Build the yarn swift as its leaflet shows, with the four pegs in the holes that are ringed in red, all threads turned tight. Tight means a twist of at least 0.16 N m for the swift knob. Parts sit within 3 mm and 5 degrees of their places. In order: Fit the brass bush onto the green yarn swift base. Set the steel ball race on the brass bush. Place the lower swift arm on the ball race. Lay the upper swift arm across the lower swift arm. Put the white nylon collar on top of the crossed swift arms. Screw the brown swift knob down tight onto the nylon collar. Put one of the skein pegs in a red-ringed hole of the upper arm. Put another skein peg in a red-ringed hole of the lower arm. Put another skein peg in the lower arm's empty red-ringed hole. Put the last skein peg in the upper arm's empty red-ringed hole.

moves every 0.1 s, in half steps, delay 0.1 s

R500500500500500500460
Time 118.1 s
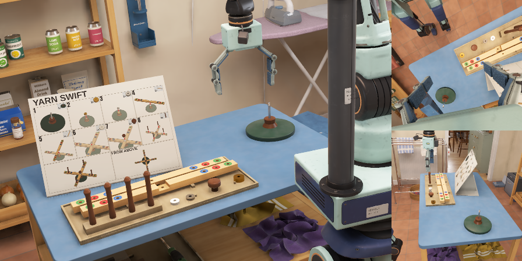C524 R521646633500600499403500476138e577538576

R498512501500502500460
R496530500500506500460
R493546499500514500460
R491554500500526500460
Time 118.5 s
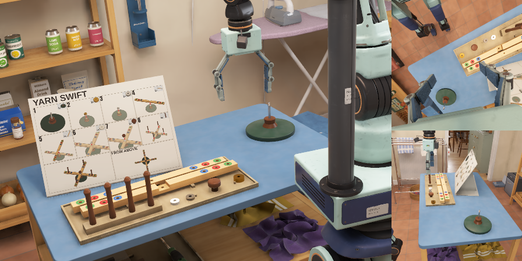C524 R521650633500600499402500479115e576539577

R491554500500534500460
R490552498501536502460
R488552499501536502463
R488552499500536500500
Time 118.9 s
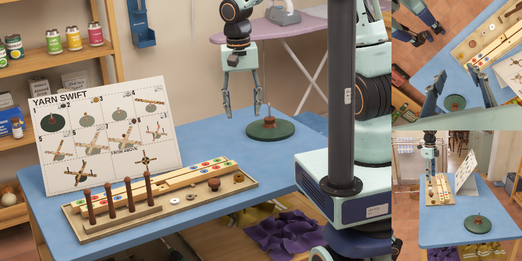C524 R519662632500600499400500504057e573541583

R488552499500536500500
R488554499503536501500
R489552501503536501500
R488552499500536500500
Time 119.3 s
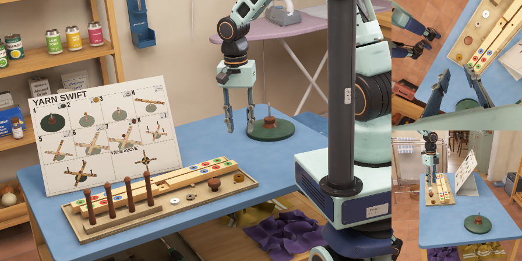C524 R516672632500600500404500528042e567544589

R489552501500536500500
R491552500501536502500
R493554499501536502500
R493554499500536500500
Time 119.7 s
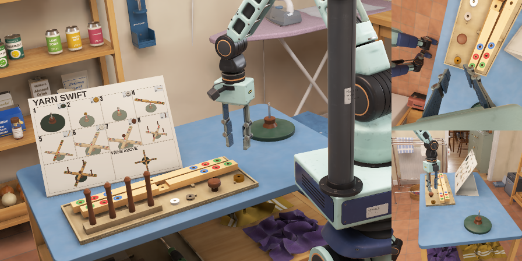C524 R514685632500600500417500556042e561549595

R494558501500530500500
R496562502503522501500
R498556501503512501500
R499540498
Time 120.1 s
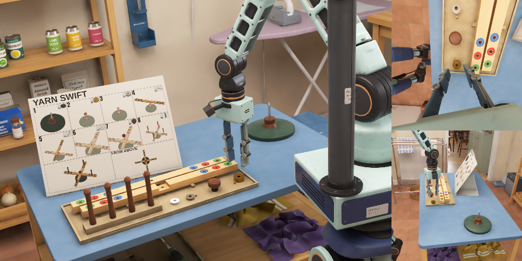C524 R513698632500600500430500572042e553555600

R500522500500500500500
hold
hold
hold
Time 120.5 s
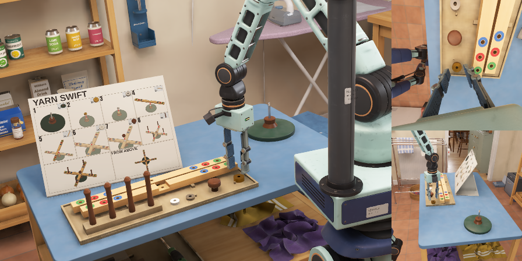C524 R513702632500600500431500572042e550558602

hold
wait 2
R500510500
R501520502
R501524502
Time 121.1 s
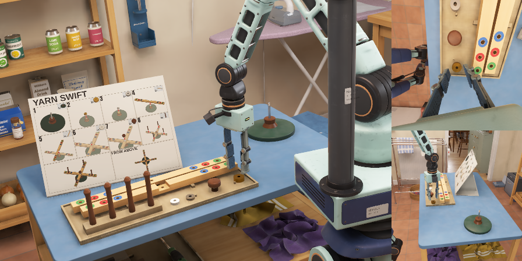C524 R513703632500600500430500572042e549558602

R500526500
R500526500
R500522500
R500512500
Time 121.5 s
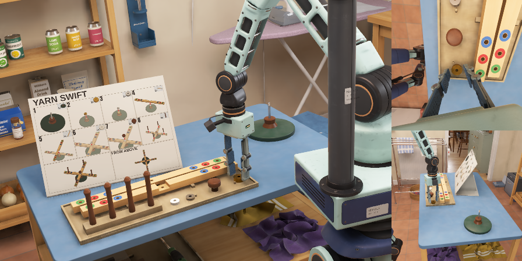C524 R513708632500600500430500572042e547562605

R500504500
hold
hold
R500500500500500500460
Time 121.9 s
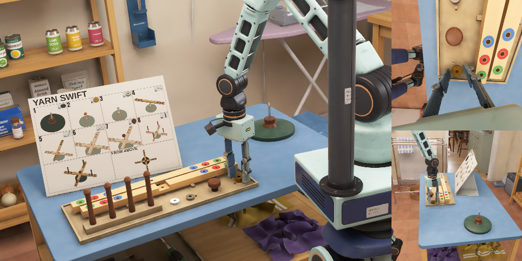C524 R513710632500600500430500572042e546563606

R500500500500500500460
R500500500500500500460
hold
hold
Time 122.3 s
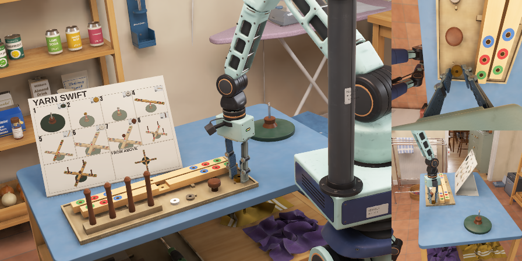C524 R513710632500600500430500572031e546563606

hold
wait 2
R500480500
R502458504
R509434520e545466488
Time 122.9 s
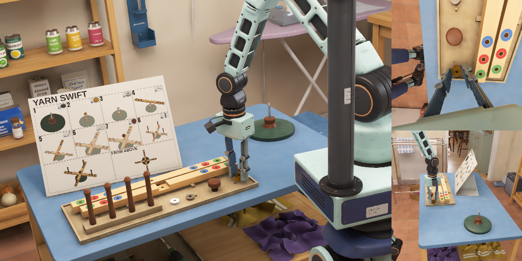C524 R513707633500600500430500572031e546562605

R518422538
R524422557
R530428568
R534438577
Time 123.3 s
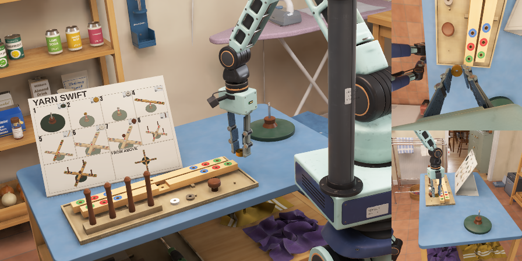C524 R517691642500600500430500572031e557555602

R534442583
R535448585
R536452587
R537456589
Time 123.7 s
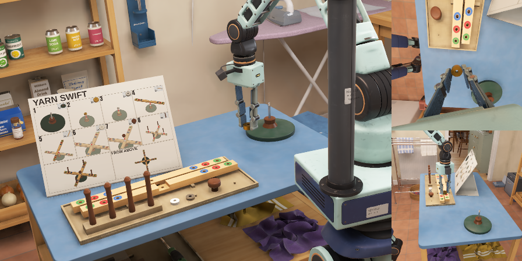C524 R525679660500600500430500572031e564553604

R539458592
R538464595
R538468595
R537472593
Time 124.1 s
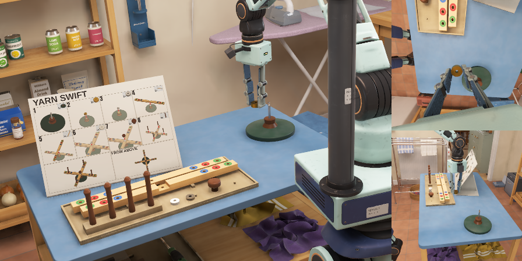C524 R533670680500600499430500572031e568557611

R538476595
R539482597
R537490598
R536504596
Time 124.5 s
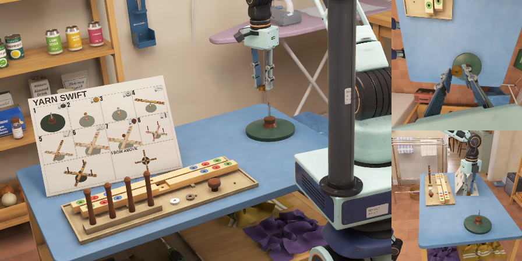C524 R541666700500600499430501572031e571566621

R534520592
R525538568
R514550540
R503544516
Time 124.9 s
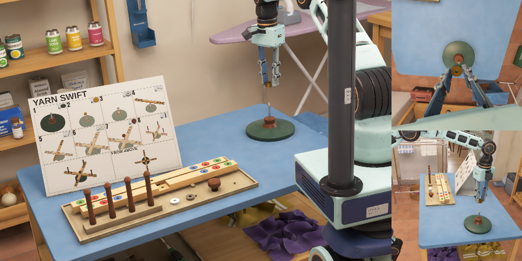C524 R548672717500600499430501572031e571583634

R500532504
R498516501
hold
hold
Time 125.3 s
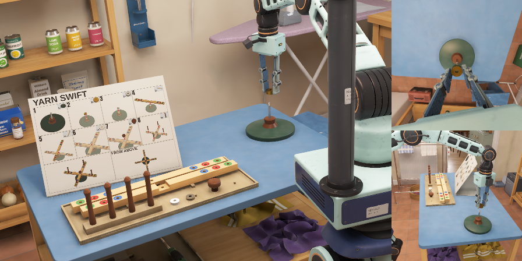C524 R548678718500600500430500572031e571587636

hold
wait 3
R492514497
R486530493
R489534496
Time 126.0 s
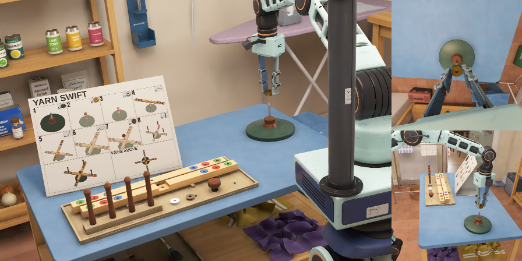C524 R547680718500600500430500572031e571588636

R497526499
R502524499
R502526499e507510506
R500534500e506516508
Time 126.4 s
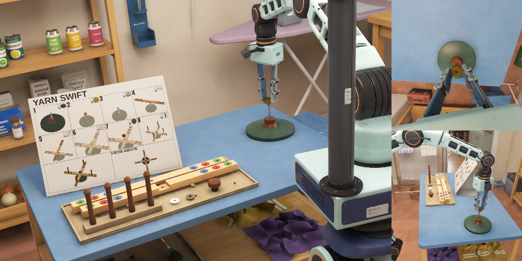C524 R546686718500600500430500572031e570590637

R500544500
R500552500
R500558500
R500536500
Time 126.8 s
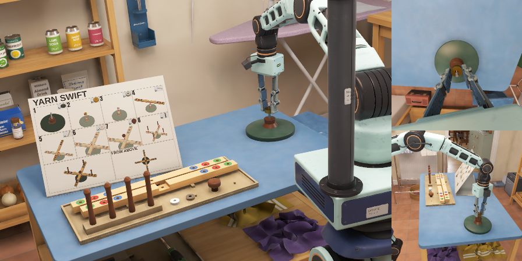C524 R546696718500600500430500572031e571594638

R499520498
R500508500
hold
hold
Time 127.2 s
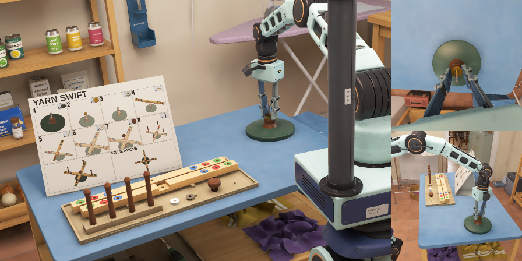C524 R546700718500600500430500572031e570597639

hold
R500500500500500500513
hold
hold
hold
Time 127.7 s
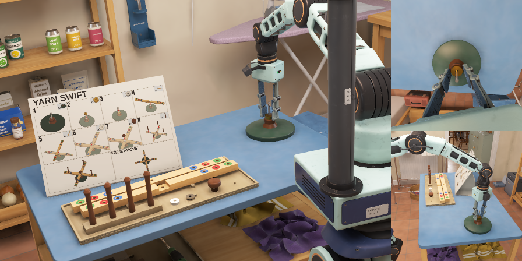C524 R546700718500600500430500572043e570597639

R499490498
R499470498
R488454488
R468448469500502500500
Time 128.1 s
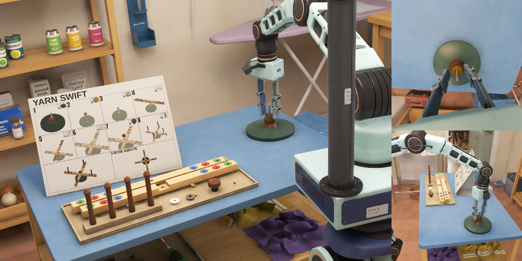C524 R546697717500600500430500572044e570595639

R449452449500504500500
R438456434500506500500
R433466423500508500488
R431472419497508499500
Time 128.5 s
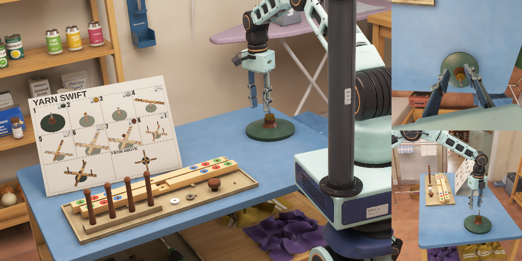C524 R536687707500600501432499574044e566582632

R432478415497508499500
R433484414498510501500
R435486413498510501500
R437488412498510501500e478464457
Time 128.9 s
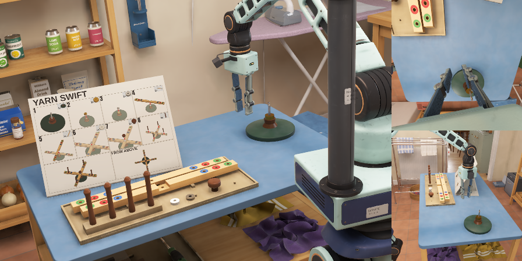C524 R523682692500600500437500577032e560570621

R438492410500510500500e481466458
R440496409500508500500e476470458
R442498408498508501500
R442500408498510501500
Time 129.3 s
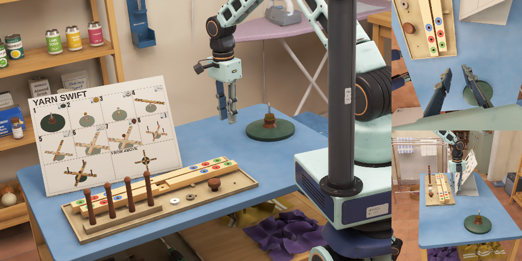C524 R508680670500600501443499582032e554563611

R443504405498510501500
R444508405498510501500
R447510406500508500500
R450512407499508498500
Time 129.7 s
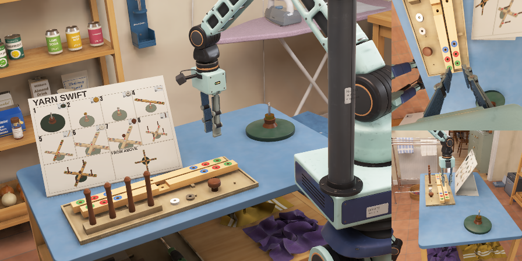C524 R497681652500600500449500586032e548558602

R451518406498510501500
R453524405498510501500
R458532405498508501500
R459542407500506500500
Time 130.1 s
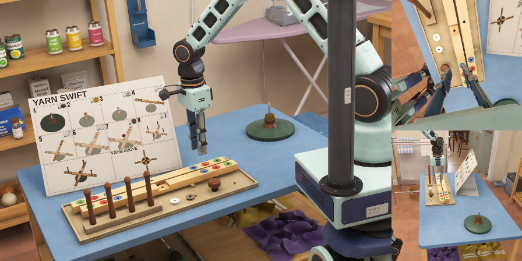C524 R485685629500600500456500590032e541557593

R466552423500506500500
R479560450
R490558474
R496542491
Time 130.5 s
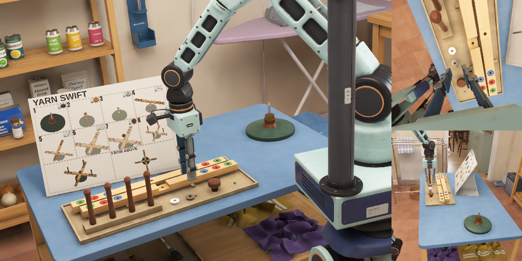C524 R478696613501600501460500592032e532561588

R499524498
R501510502
hold
R500500500
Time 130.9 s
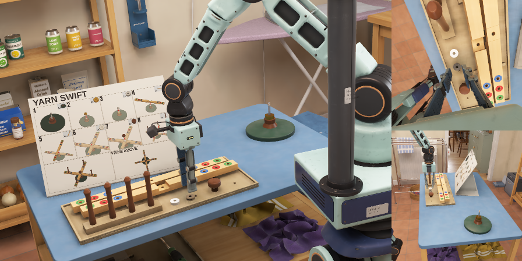C524 R477702612500600500460500592032e529565588

hold
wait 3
R500510500
R500520500
R500526500
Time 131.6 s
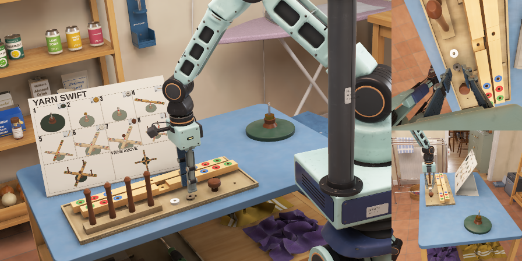C524 R477703612500600500460500592032e529565589

R500528500e493518514
R500526500e493516514
R503524501e491514509
R500514500e495508503
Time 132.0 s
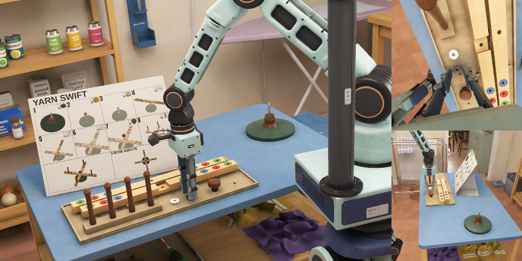C524 R477709612500600500460500592032e527569591

Re498502501
hold
R500500500498500501468
hold
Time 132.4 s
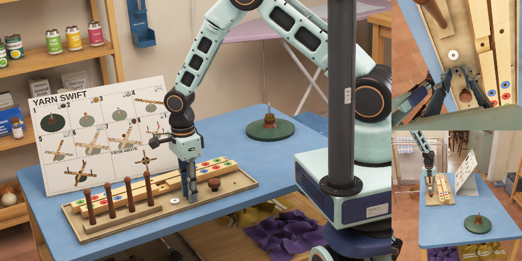C524 R477710612500600500460500592032e526569592

R500500500500500500500
hold
hold
hold
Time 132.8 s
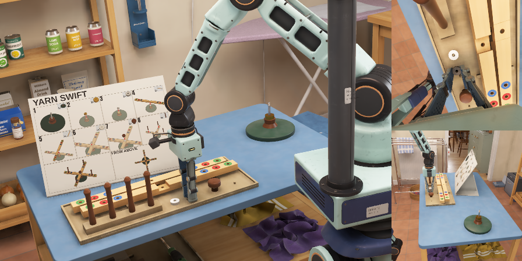C524 R477710612500600500460500592022e526570592

hold
hold
R500480500
R504458503
R513438518
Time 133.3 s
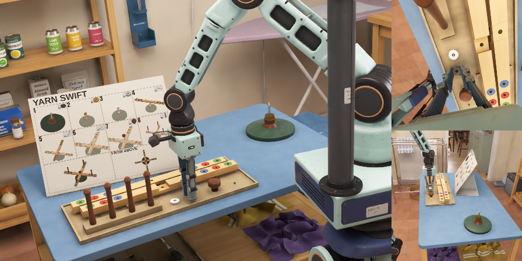C524 R477709612500600500460500592022e527569591

R524430537
R536432558
R546440569
R551448576
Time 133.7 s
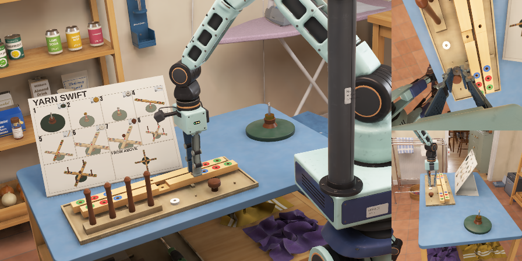C524 R482695619499600500460500591022e536560592

R550454578
R552458582
R554462583
R554464583
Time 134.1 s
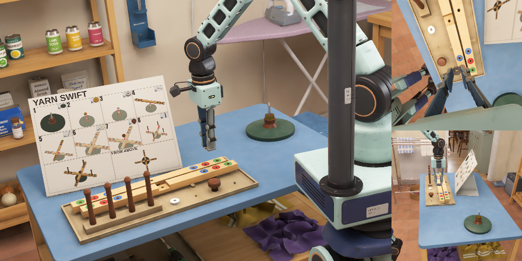C524 R495683638499600500460500591022e546556596

R554468583
R555470585
R554470583
R555472585
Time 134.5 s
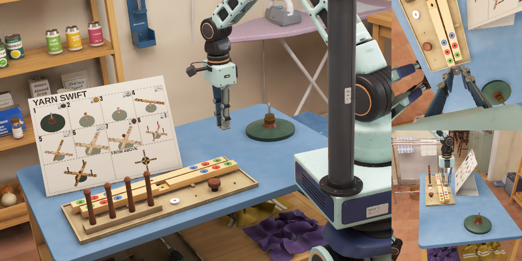C524 R507676656500600499460500591022e554555601

R555474585
R556476586
R558476586
R557480584502500499500
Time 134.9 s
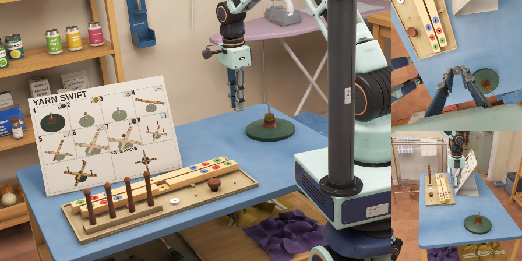C524 R519670675499600499460501591022e559558608

R555482585
R556484586e526534545
R559488587
R558494586
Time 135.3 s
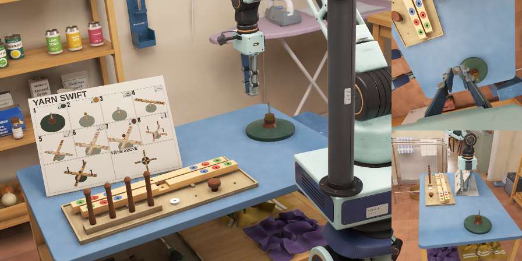C524 R531666693500600499460500591022e564564617

R558500586
R558512586
R552526579
R538542557
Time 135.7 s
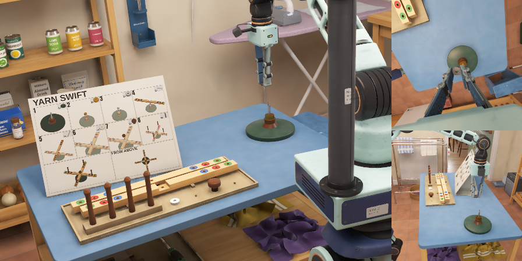C524 R542667709500600499459501591022e568576628

R520552533
R506544513
R500532504
R499516498
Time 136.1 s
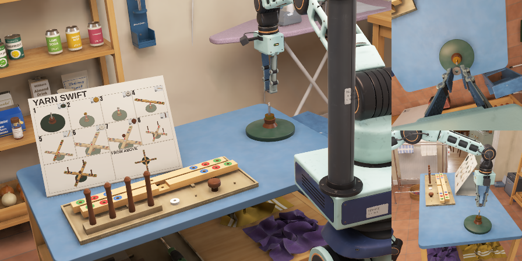C524 R548677718500600500460500591022e570587635

R499506498
hold
hold
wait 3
R493512499
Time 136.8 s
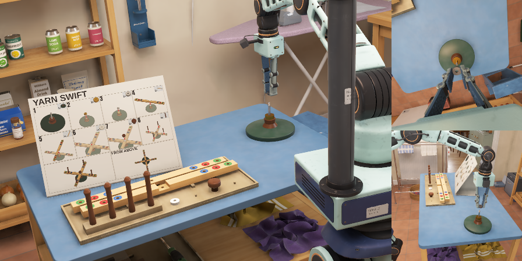C524 R548679718500600500460500591022e570587635

R486524498
R488528499
R496524500
R500524500
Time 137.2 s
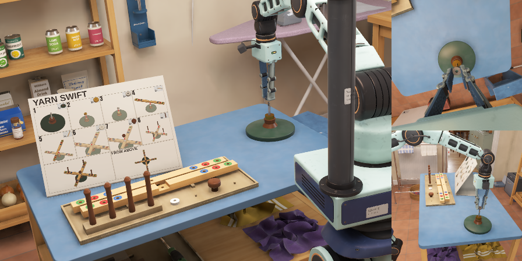C524 R546683718500600500459500591022e568589636

R502526499
R501534502
R500542500
R500542500
